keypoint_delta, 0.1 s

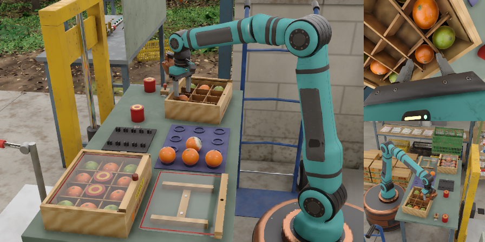R -10 688 1617, 0 100 0, -72 0 -69, 59. Base. Camera 1570, -1 46 89, 100 2 0

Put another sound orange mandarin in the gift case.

R502458480501501500501501500 B500500500
